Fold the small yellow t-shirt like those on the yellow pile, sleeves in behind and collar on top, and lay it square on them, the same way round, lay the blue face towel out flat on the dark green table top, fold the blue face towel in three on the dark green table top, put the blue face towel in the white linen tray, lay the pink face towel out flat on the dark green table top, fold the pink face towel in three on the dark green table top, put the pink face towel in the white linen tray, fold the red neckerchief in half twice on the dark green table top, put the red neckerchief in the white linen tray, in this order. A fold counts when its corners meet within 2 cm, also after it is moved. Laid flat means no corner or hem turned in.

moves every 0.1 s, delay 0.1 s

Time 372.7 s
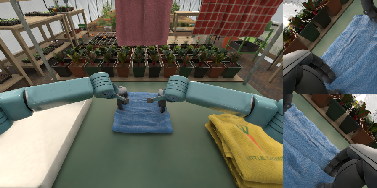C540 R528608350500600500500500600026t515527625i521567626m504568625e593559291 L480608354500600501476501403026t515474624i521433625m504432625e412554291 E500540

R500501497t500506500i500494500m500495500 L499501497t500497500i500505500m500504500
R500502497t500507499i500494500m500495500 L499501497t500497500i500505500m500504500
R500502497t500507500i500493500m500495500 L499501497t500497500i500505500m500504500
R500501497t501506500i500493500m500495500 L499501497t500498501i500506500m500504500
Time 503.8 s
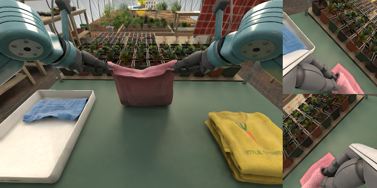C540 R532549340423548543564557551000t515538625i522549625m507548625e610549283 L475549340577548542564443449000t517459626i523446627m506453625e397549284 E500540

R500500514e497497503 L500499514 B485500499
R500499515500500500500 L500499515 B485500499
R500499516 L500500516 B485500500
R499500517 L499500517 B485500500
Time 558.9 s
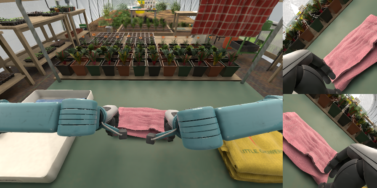C540 R527597308500600498507502600022t515528624i521565625m504565625e599552289 L478597313500600499493498400022t515472624i521435625m504435625e403556286 E500540

R497504516488500500500 L500504516488500500500
R499505514491500500500 L500505515491500500500
R500507513496500500500 L500506513496500500500
R501509511499500500500 L501509511
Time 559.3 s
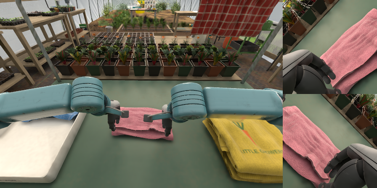C540 R527599314501599483507517598022t515528624i521565625m504565625e598552290 L478599319499599483493483402022t515472624i521435625m504435625e404555287 E500540

R501511508 L501511508
R501512505 L501512505500500500500
R500512503 L500512503
R500509501 L499510501
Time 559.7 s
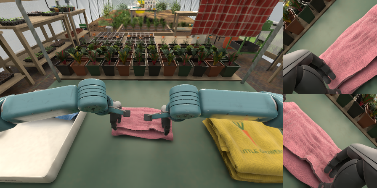C540 R527604317501599483507517598022t515528624i521565625m504565625e598554290 L478604322499599483493483402022t515472624i521435625m504435625e405557287 E500540

R500506500 L500506500
R500503500 L500503500
hold
hold
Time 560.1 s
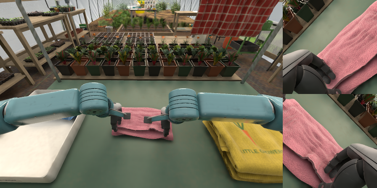C540 R527606317501599483507517598022t515528624i521565625m504565625e598555289 L478606323499599483493483402022t515472624i521435625m504435625e405559287 E500540

hold
R500502499 L500502499500500499500
R500503499499500501500 L500503498
R500503497 L500502497
R500501496 L500501496499500500500
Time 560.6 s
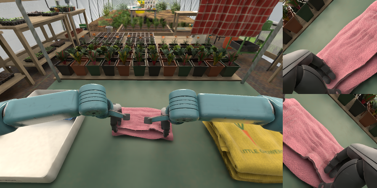C540 R527607317500598482507518598022t515528624i521565625m504565625e598556289 L478607322500599483493483402022t515472624i521435625m504435625e405559286 E500540

R500501495 L500501495
R499501495 L500500495
R500501495e500497501 L500500495
R500500495 L499500495i501500501
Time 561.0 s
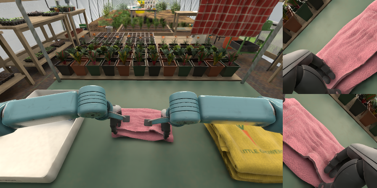C540 R527607315500598482507518598022t515528624i521565625m504565625e598556289 L478607320500598482493482402023t515472624i521435625m504435625e405559286 E500540

R500500496 L499500496m500500501
R499500497 L500500498
hold
hold
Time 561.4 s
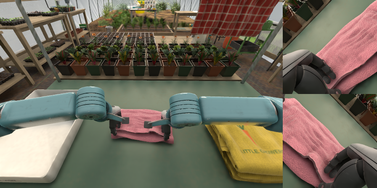C540 R526607313500598482507518598022t515528624i521565625m504565625e598555289 L478607319500598482493483402023t515472624i522435626m504434626e404559286 E500540

hold
R500497500501500500500 L500497499501500500500i500500499
R500494500502500500500i500500501 L500495499502500500500m499500499
R501494501 L500495501e500494501
R501496503 L500496503501500500500
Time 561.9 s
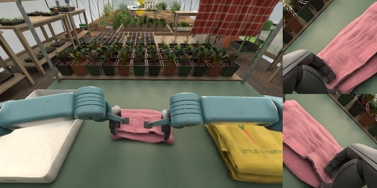C540 R526605313500599484507516598022t515528624i521566626m504565625e598555289 L478605318500599484493484402022t515472624i522435625m504435625e404559286 E500540

R500499504i500500499 L500499504m501500500
R500502504 L500502504
R500505502 L501505503
R500506500 L501506501
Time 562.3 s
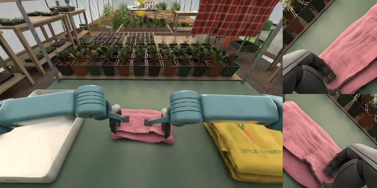C540 R527605315500599484507516598022t515528624i521565625m504565625e598554289 L478605320500599485493485401023t515472624i522435625m504435625e404558286 E500540

R500504500 L500504500
hold
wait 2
R500501500 L500501500
R500502500 L500502499
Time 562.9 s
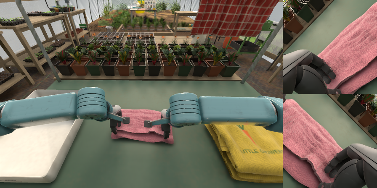C540 R527607315500599484507516598022t515528624i521565625m504565625e598555289 L478607320500599485493485401022t515472624i522435625m505435625e404559286 E500540

L500503499
R500502499 L500503499i499500500m499500500
L500503500
Ri500500501 Li499500501
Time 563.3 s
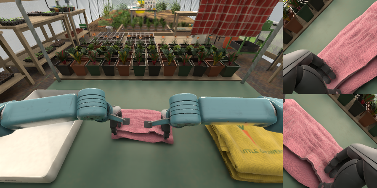C540 R527607315500599484507516599022t515528624i521565625m504565625e598556289 L478607320500599485493485401022t515472624i521435625m504435625e404559286 E500540

R500501500
R500502500 Lm500499501
Li500499500
hold
Li501499500
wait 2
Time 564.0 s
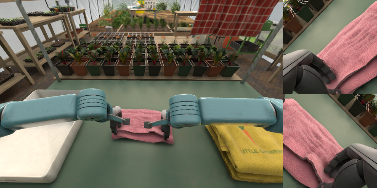C540 R527607315500599484507516599022t515528624i521565626m504565625e598556289 L478608320500599485493485401022t515472624i521435625m504435625e404559286 E500540

Rm500501501 Li500499500m501499501
hold
Ri500501499 Lm500498501
hold
Rt500497500i500504499m499504500 L500502499t500501500i500497500m500496500
R500502499i500504500 L500503499499500501500
R500502498501501499500i500504500m500505500 L500503499500500501500i500497500
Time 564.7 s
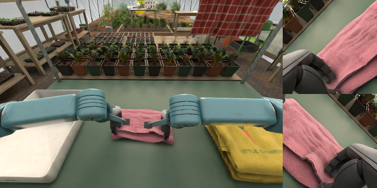C540 R527607315500599484507516599024t515527624i521566624m504566625e598556289 L478608320500599485493485401024t515473624i521434625m504434625e404559286 E500540

R500502497503501499500m500504501 L500502499502500500500i500497500
R500502497505500500500i500503501 L499503498504500500500m500497501
R500503498506500500500m500503501 L500503498506500500500
R500503499506500500500 L500503499506500500500i500498501
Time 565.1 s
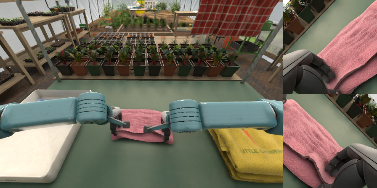C540 R527608314500599490507510599028t515526624i521569625m504569625e598556289 L478608320500599489493489401025t515473624i521433625m504433625e404560286 E500540

R500502499506500500500m500502501 L500503499506500500500
R500502499504500500500 L500503499504500500500
R500502500502500500500i501501501m500501501 L500502500502500500500
Li500499501m499498501
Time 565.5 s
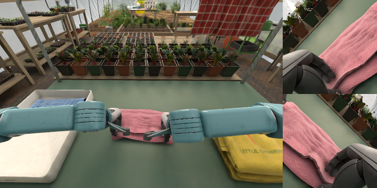C540 R527608313500600497507503600029t515526624i521570625m504569625e598557289 L478608319500600497493497400025t515472624i521433625m504432625e403561285 E500540

Ri500500501 Lt501501500
Lt501502500m499499501
R500502501499500500500t500505500i500493500m500495500 L500502501499500500500t500496500i500505500m500504501
R500501503498500500500i500492499 L500502503498500500500i500507499m500505500
R501501505497500500500i500492499m500495500 L500502504497500500500i500507499m500506500
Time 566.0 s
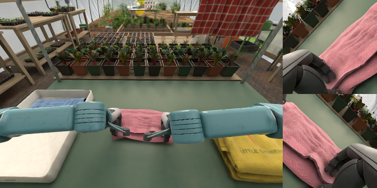C540 R527608314500600498507502600027t515526624i521568626m504568625e598558289 L478608320500600497493497400024t515472624i521434626m504433625e403561285 E500540

R501501505495500500500t500504500i500492499m500495500 L500502504495500500500t500496500i500507500m500506500
R500501505494500500500t500504500m500495500 L500502504494500500500t500496500i500505500m500505500
R500502505493500500500t500504500i500494500m500495500 L500502504493500500500t500495500i500506500m500505500
R500502505491500501500t500504500i500495500m500495500 L500502504491500500500t500495500i500507500m500506500
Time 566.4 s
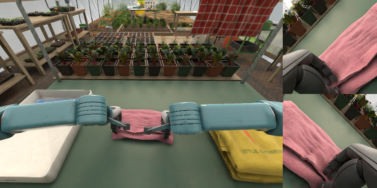C540 R527608315501600492507508599013t515531624i521559626m504561625e598557289 L478608321500600491493491401013t515468625i521441626m504440626e404560286 E500540

R500502505490500501500t500505500i500495500m500496500 L500502505490500500500t500494500i500507500m500505500
R501502506489500500500t500505500i500494500m500495501 L500503505489500500500t500493500i500508499m500506500
R500503506487500500500t500506499i500494499m500495500 L500503505487500500500t500494500i500507498m500505500
R500503505490500500500t500507499i500493498m500495500 L500503504489500500500t500492499m500505500
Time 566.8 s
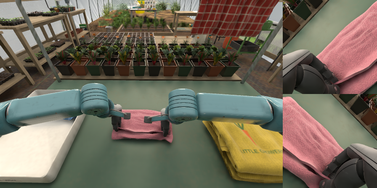C540 R527608317500598478507522597005t515534625i521553626m504555625e597556289 L478608323500598478493478403002t515464625i521448626m504447625e406559287 E500540

R500503502495500500500t500503499m500494499 Lt500494498i500503499m500501499
Rm500494500 Lt502481494i498510496m501504498
Rt500506499i499499500m500498500 L500502500t503470488i497518492m501508496
R500502500t501518495i498492497m501496498 Lt504462482i497524488m501511494
